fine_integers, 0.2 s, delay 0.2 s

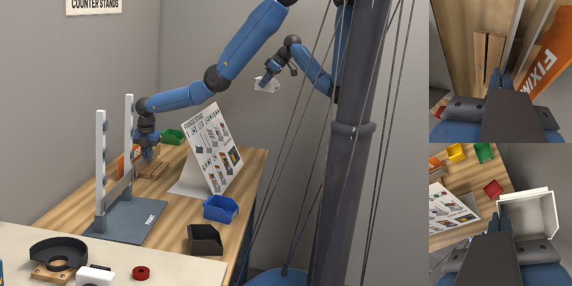R 423 -216 335, 47 15 -87, 29 -96 -1, 7. L 556 328 60, 8 -16 -98, 86 50 -1, 8. Base. Camera -751 1467 695, 62 -73 -30, -74 -66 8
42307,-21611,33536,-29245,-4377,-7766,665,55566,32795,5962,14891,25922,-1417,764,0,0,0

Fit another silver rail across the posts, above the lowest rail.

42243,-21635,33576,-29247,-4380,-7784,0,55434,32779,9331,14874,25917,-1425,0,-5,-3,-1
